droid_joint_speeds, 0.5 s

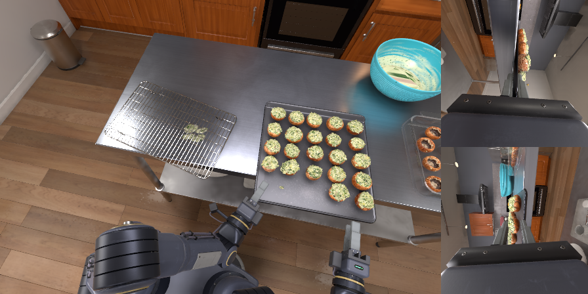R joints -16 -54 -59 143 -71 -14 -93, 310 -430 32, 98 -16 -7, -9 -12 -99, 27. L joints -74 48 -10 122 46 -69 69, 388 -183 4, 91 -42 0, 0 0 100, 7. Torso joints 360. Camera 150 -94 676, 45 9 -89, 21 -98 0

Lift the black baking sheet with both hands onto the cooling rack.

[-0.12, 0.25, -0.55, -0.31, -1.41, -0.75, 1.28, 0.72, 0.00, 0.00, 0.00, 0.00, 0.00, 0.00, 0.00, 1.00, 0.000]
